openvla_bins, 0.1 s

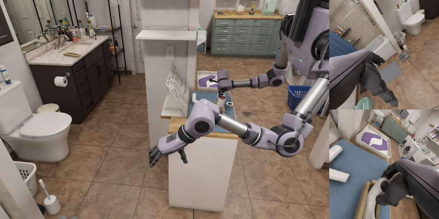R 420 -112 1634, 2 84 54, 42 -50 76, 50, tips 13 13 124, 23 77 125, 5 79 126, -12 43 56, -28 40 51. L 17 184 802, 1 84 54, 99 6 -12, 96, tips 15 12 123, 26 -105 124, 5 -106 125, -16 -106 122, -40 -102 103. Base. Camera 919, -2 -84 -54

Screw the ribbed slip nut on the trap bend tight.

128 128 128 128 128 128 149 129 125 128 128 131 128 128 131 128 128 128 130 128 128 129 128 128 128 128 128 128 255 128 128 128 128 128 128 128 128 128 128 128 128 128 128 128 128 128 128
